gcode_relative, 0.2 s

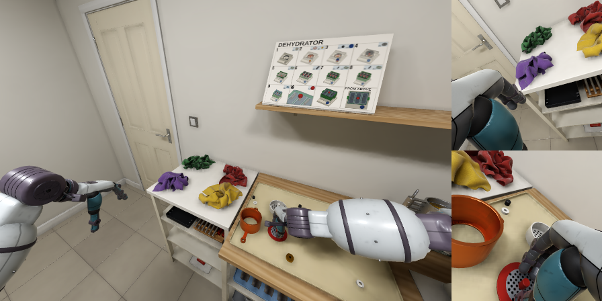R 630 -105 31, 3 0 -100, 100 5 3, 28, tips 21 33 153, 33 82 154, 9 82 155. L 418 551 212, 0 0 -100, -98 -18 0, 119, tips 21 14 152, 30 -130 154, 6 -130 154. Base. Camera 135 22 683, 86 22 -47, 25 -97 0

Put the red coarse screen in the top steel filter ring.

T1 G91 G1 X0.1 Y-0.4 Z-1.1
